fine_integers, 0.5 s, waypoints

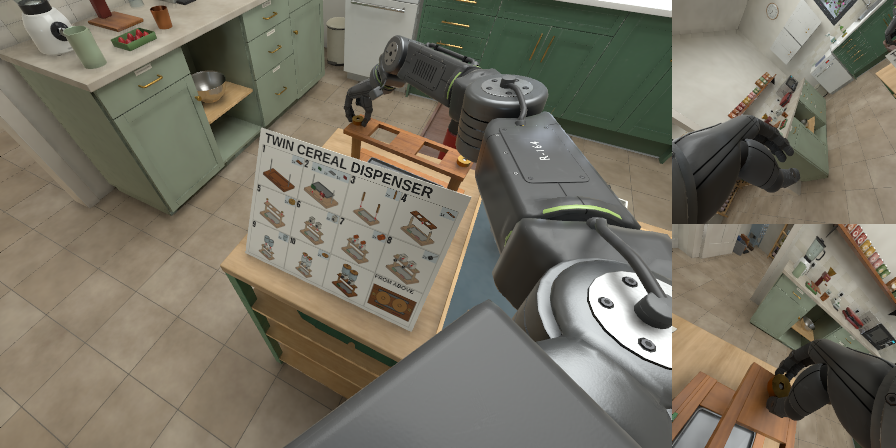R 672 -461 181, 0 0 -100, 96 26 0, 26, tips 13 19 105, 20 58 106, 5 58 106, -8 34 55, -18 33 50. L 573 330 455, 36 -11 -93, -79 50 -36, 16, tips 13 -25 105, 20 -53 105, 5 -54 106, -8 -34 55, -18 -33 50. Base. Head -33 52. Camera 118 -40 636, 52 -33 -79, -54 -84 0
67155,-46070,18096,19050,24951,12,2602,1260,1936,10455,2021,5775,10584,518,5821,10597,-830,3362,5536,-1817,3279,5018,57264,32983,45487,-14021,24828,-4007,1623,1291,-2466,10462,1975,-5319,10532,531,-5380,10558,-793,-3403,5534,-1770,-3304,5015,0,0,0,-5674,9078

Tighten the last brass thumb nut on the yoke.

67081,-46098,18099,19024,24956,0,469,1851,6207,8152,1729,3390,9535,430,3416,9279,-830,3365,5214,-1703,3281,4724,57217,32972,45511,-14025,24828,-4017,1666,1294,-2448,10462,2022,-5287,10530,522,-5347,10555,-793,-3402,5540,-1754,-3313,5016,-2,-3,-5,-5674,9068
